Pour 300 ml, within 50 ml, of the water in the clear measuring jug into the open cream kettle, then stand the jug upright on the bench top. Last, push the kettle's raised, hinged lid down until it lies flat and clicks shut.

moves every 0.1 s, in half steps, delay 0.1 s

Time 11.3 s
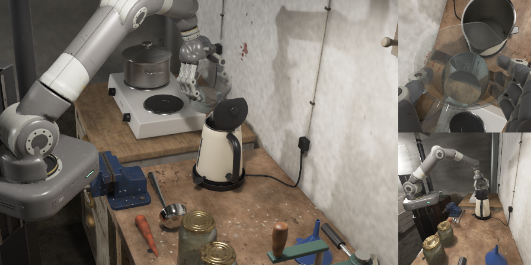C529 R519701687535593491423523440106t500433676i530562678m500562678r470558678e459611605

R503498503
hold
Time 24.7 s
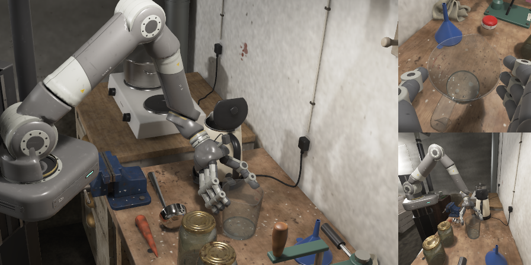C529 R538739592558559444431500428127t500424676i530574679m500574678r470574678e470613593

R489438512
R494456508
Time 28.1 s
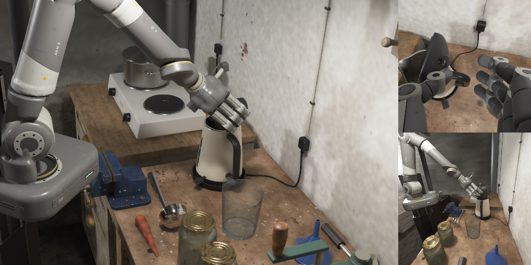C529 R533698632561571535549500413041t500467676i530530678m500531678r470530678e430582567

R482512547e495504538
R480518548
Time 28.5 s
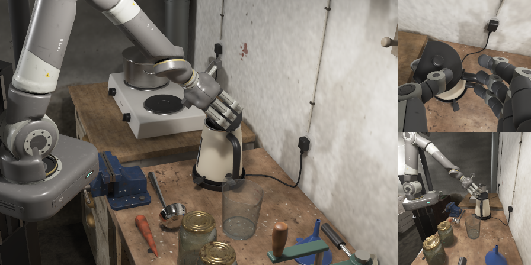C529 R529701643562571535549500413041t500467676i530530678m500531678r470530678e430583575

R481520549
R481514552
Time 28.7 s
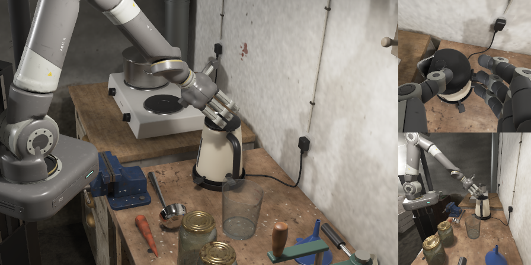C529 R527703648561571535549500413041t500467676i530530678m500531678r470530678e431584579

R482510554
R481508555
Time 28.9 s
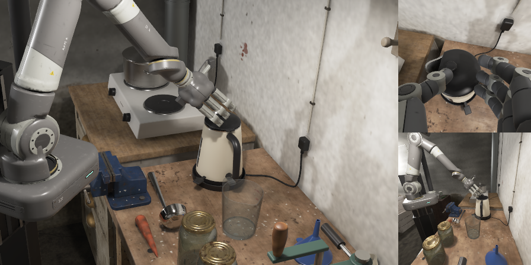C529 R525704653562571535549500413041t500467676i530530678m500531678r470530678e431585581

R484508555
R485506554
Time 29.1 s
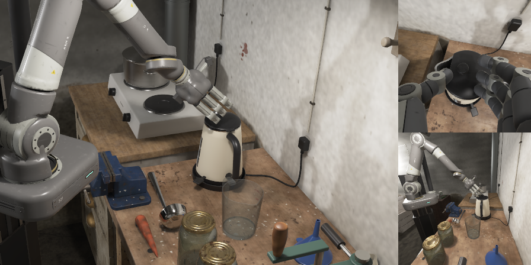C529 R523706660562571535549500413041t500467676i530530678m500531678r470530678e431587587

R487508544
R490510529
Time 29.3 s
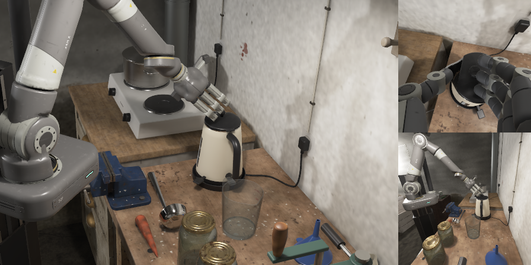C529 R522706664562571535549500413042t500467676i530530678m500532678r470530678e430588589

R494516521
R498522520m500493499
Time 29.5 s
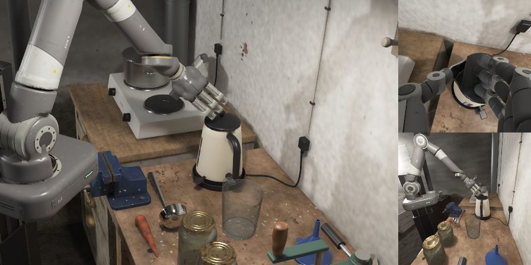C529 R521707666563570534548499412047t500467676i530530678m500537679r470531678e430589592

R500526516m500491499
R500530513m500489499r500499501
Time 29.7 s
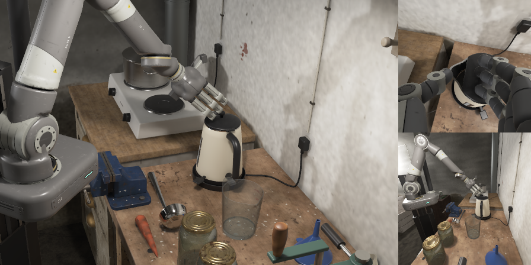C529 R521707666563570533548498412048t500467676i530530678m500538678r470532677e430589592

R502532514m500487499
R500532516m500486499r500499502
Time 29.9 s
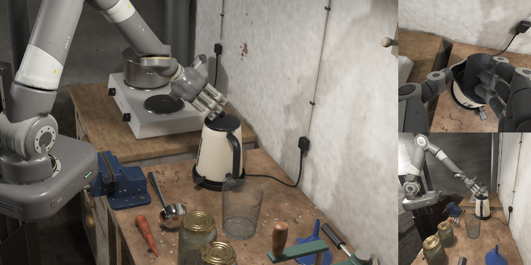C529 R521707666564570533548497412047t500467676i530530678m500537678r470531677e431589593

Rm500485499
Rm500484498
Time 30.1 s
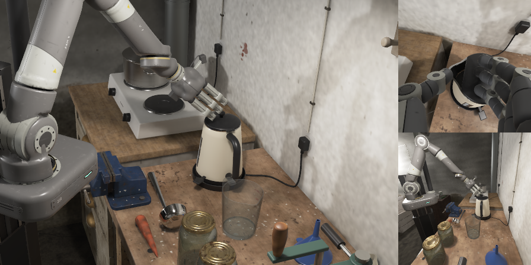C529 R521707666564570532548496412046t500467676i530530678m500537678r470530677e430589593

Rt500498500i500503500m500486499r500503503
R498522517t500489500i500511500m500495499r500514502
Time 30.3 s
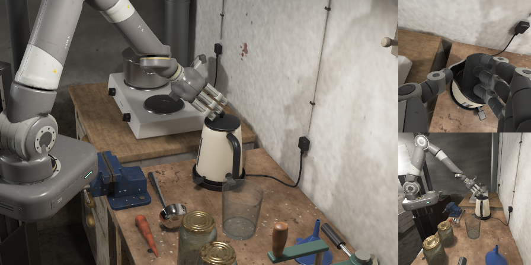C529 R521707666564570532548496412046t500467676i530531678m500536678r470529677e430589593

R496508517507496505500t500481500i500519500m500506500r500526502
R489482509510496502500t500474500i500525500m500516500r500532502
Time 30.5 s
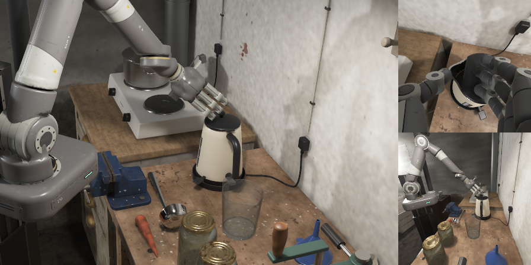C529 R520707667564570533549496413058t500460676i530539678m500541679r470535677e430589593

R485448497510498499500t500471500i500527500m500524500r500542499
R475420482510500494500t500471500i500528500m500533500r500537497
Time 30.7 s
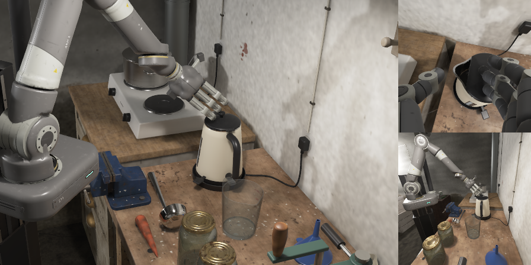C529 R519705668563569534549498413074t500448676i530551678m500546679r470554679e429588591

R454418473508500491500t500470500i500526500m500531499r500525498
R446428470506498492500t500473500i500526500m500529499r500519500
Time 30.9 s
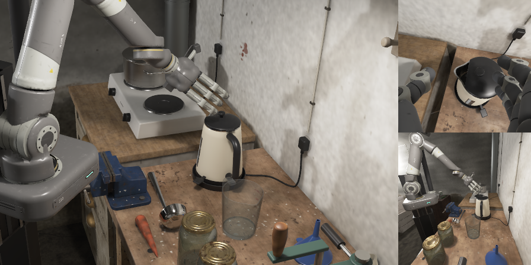C529 R515695665566566537549500413112t500432676i530568679m500567679r470577677e425585585

R444438471505500493500t500482500m500518499r500510501
R454452473505500493500t500492501i500510500m500510500
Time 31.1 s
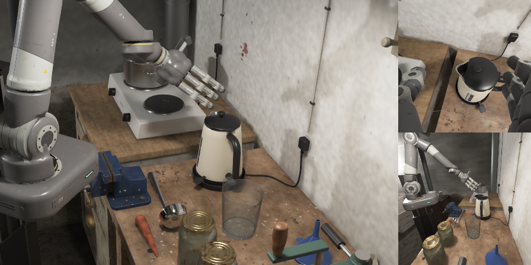C529 R508686661568562539549500413152t500412677i530588678m500588678r470590678e416580572

R466468481503500495500t500496500i500503500m500503500
R482484491t500497499
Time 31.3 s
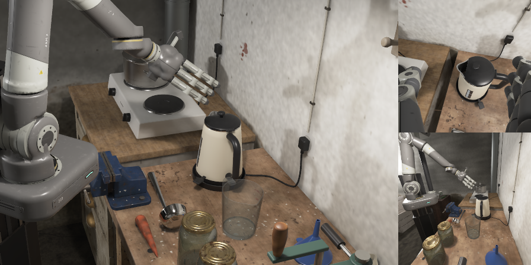C529 R504682658569560540549500413152t500410677i530591678m500591678r470591678e413579567

hold
hold
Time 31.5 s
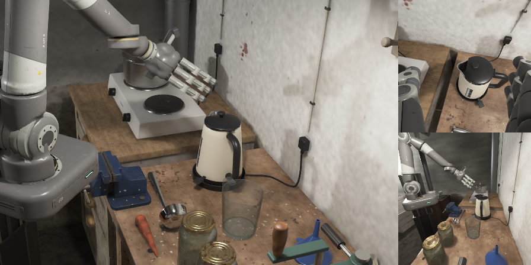C529 R503681658569560540549500413152t500409677i530591678m500591678r470591678e412579566

hold
R499500498
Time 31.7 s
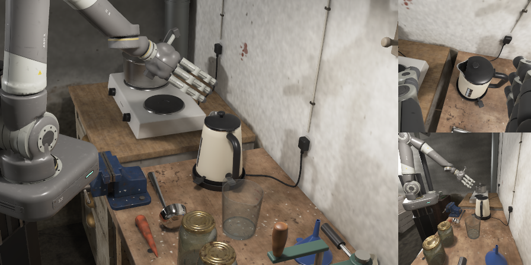C529 R503681658569560540549500413152t500408676i530591678m500591678r470591678e412579566

hold
hold
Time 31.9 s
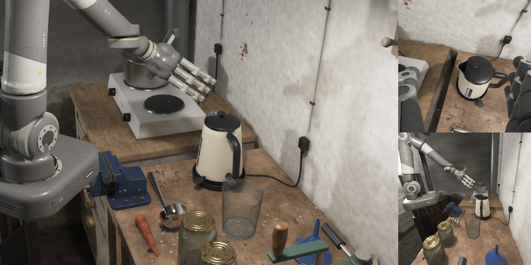C529 R503681658569560540549500413152t500408676i530591678m500591678r470590678e412579566

hold
hold
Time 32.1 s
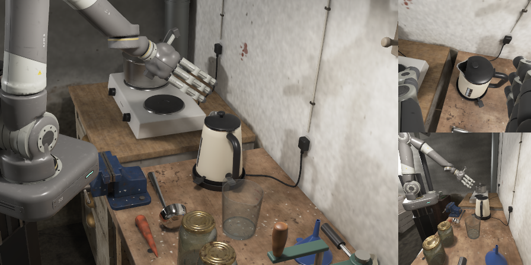C529 R503681658569560540549500413152t500408676i530591678m500591678r470591678e412579566

hold
hold
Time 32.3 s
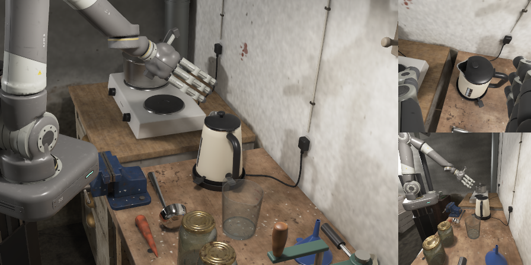C529 R503681658569560540549500413152t500408676i530591678m500591678r470590678e412579566

hold
hold
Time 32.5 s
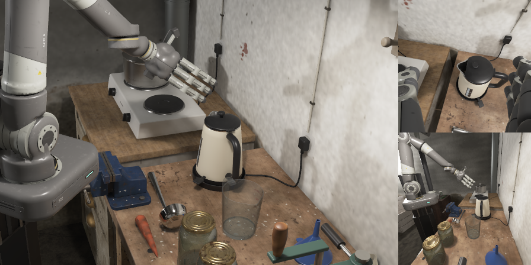C529 R503681658569560540549500413152t500408676i530591678m500591678r470590678e412579566

hold
hold
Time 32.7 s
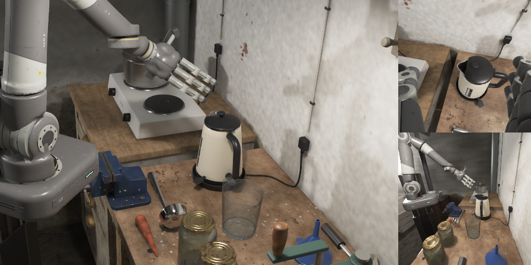C529 R503681658569560540549500413152t500408676i530591678m500591678r470590678e412579566

hold
hold
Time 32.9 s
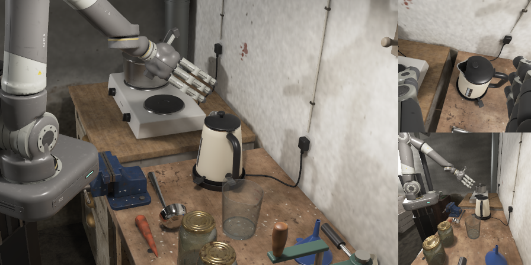C529 R503681658569560540549500413152t500408676i530591678m500591678r470590678e412579566

done
